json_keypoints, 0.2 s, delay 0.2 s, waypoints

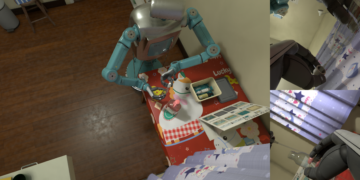R 507 -134 893, 39 86 33, 90 -43 4, 25, tips 14 25 124, 21 66 125, 4 66 125. L 504 -121 1012, 87 -25 43, 32 94 -9, 17, tips 16 -30 124, 21 -64 125, 4 -60 124. Base. Camera 834 -537 2061, -34 17 -93, 39 92 3
{"right": {"points": [459.3, -237.1, 853.0, 486.2, -124.5, 891.9, 527.2, -144.0, 893.6], "thumb": [14.1, 25.5, 124.3], "index": [20.8, 65.5, 125.3], "middle": [4.3, 66.1, 125.1]}, "left": {"points": [399.9, -91.3, 960.8, 510.0, -103.9, 1010.5, 498.4, -138.5, 1013.8], "thumb": [16.5, -30.3, 124.5], "index": [20.6, -63.5, 125.0], "middle": [4.4, -60.2, 123.6]}, "base": [0.0, 0.0, 0.000]}

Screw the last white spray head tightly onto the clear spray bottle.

{"right": {"points": [459.7, -237.4, 852.8, 493.6, -128.2, 892.0, 520.4, -140.9, 893.1], "thumb": [17.6, 40.4, 120.7], "index": [20.4, 54.9, 121.8], "middle": [4.3, 63.3, 124.2]}, "left": {"points": [398.6, -94.1, 916.6, 506.4, -113.6, 966.9, 499.4, -134.4, 968.9], "thumb": [17.5, -49.0, 118.3], "index": [20.9, -53.1, 121.6], "middle": [4.6, -54.1, 121.4]}, "base": [-0.6, -0.4, 0.000]}
